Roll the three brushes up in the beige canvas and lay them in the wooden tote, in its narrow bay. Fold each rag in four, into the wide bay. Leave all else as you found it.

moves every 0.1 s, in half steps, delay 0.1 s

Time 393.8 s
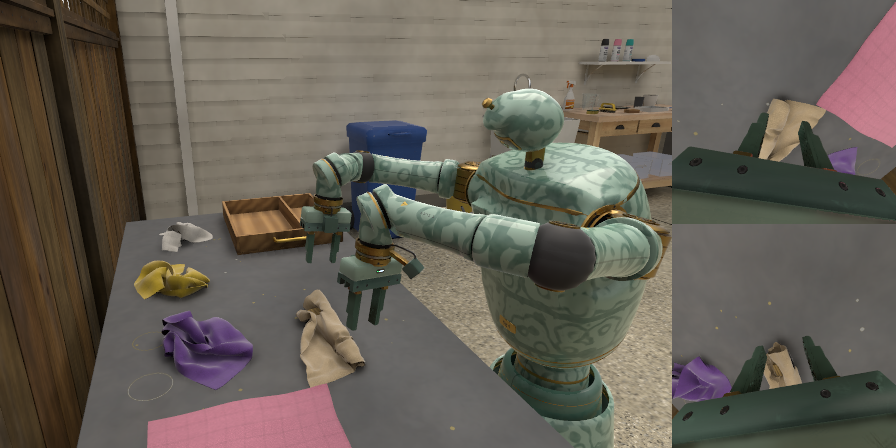C519 R490616514488599495594513532050e517573585 L511616440488599495422487439041e574562399

R496506477501500496500 L473504488504460500496
R495506479501500496500 L472504489504462500500
R497504480501500496500 L473506488505462498496
R498506478501500496500 L473506488505462498500
R496506477 L473506488505462498500
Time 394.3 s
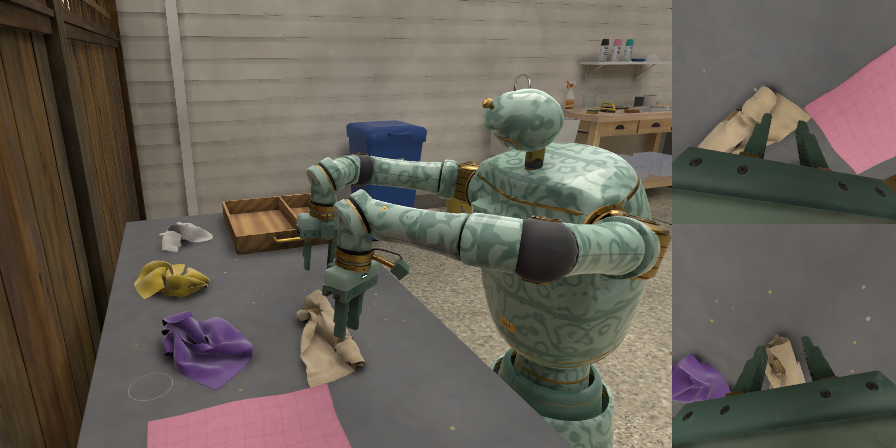C519 R489618507491600497594509532047e515574576 L503618436492600496451492413033e570562404

R495506479501500496500 L475506488504462500500
R498506478500498496500 L474508490504460500496
R498508478500500496500 L477510493503460497500
R496510477501500496500 L480516497503462497500
R496510477 L484520498503462499500
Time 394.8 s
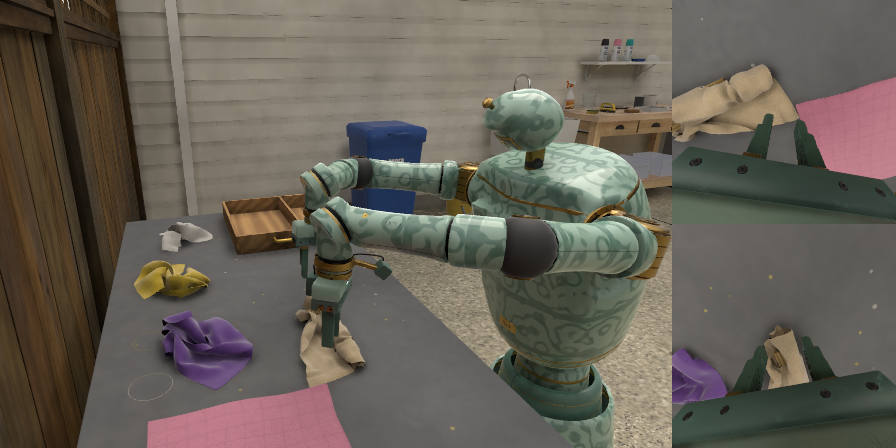C519 R488620502495600498594505533047e514574571 L497620434496600498481497402029e566563409

R497512475501500498500 L485522499503462499500
R499512474501500496500 L486522503501460498500
R497512475 L486524503501462496497
R498512478501500498500 L489522502503466497500
R499510480499500497500 L491518501503470499500
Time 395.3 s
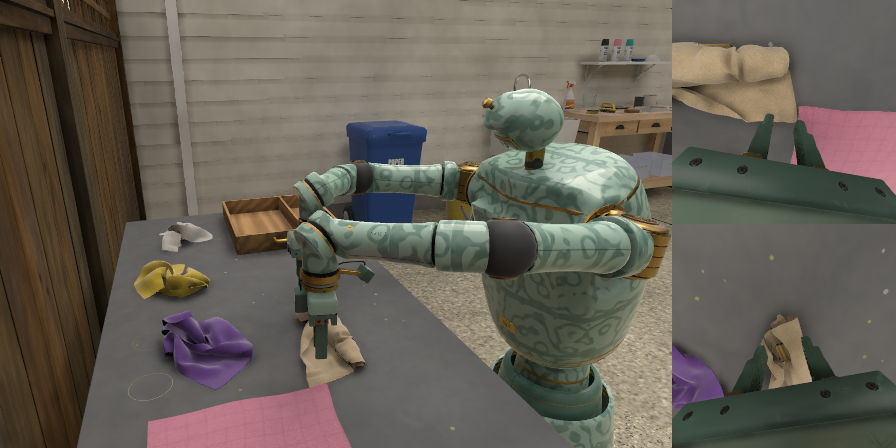C519 R487623495498600500594502533047e514576563 L492626434499600499516499401026e562567416

R499506487 L493512502500478500500
R499502491500500500500 L495508502500486500500
hold
hold
R502498501
